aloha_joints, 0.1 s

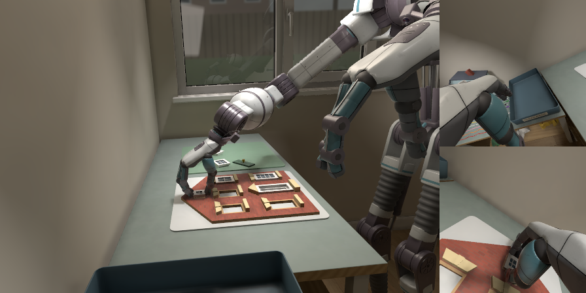R joints 52 23 -62 77 17 -68 64, 791 -90 34, 0 0 -100, 98 -22 0, 33, tips 21 30 153, 30 84 154, 6 84 155. L joints 32 58 -14 103 52 -73 19, 674 483 298, 2 0 -100, -100 0 -2, 119, tips 21 13 152, 30 -130 154, 6 -130 154. Torso joints 571. Base. Camera 977 781 418, -28 -92 -26, -95 30 -5
[0.563, 1.021, -0.251, 1.793, 0.909, -1.277, 0.336, 1.00, 0.021, 0.013, 0.152, 0.030, -0.130, 0.154, 0.006, -0.130, 0.154, 0.915, 0.407, -1.077, 1.336, 0.305, -1.193, 1.112, 0.28, 0.021, 0.030, 0.153, 0.030, 0.084, 0.154, 0.006, 0.084, 0.155, 0.571, 0.000, 0.000, 0.000]

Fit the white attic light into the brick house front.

[0.565, 1.021, -0.251, 1.793, 0.909, -1.278, 0.336, 1.00, 0.021, 0.013, 0.152, 0.030, -0.130, 0.154, 0.006, -0.130, 0.154, 0.916, 0.406, -1.077, 1.335, 0.307, -1.195, 1.109, 0.27, 0.021, 0.029, 0.153, 0.030, 0.085, 0.154, 0.006, 0.085, 0.155, 0.570, 0.000, 0.000, 0.000]
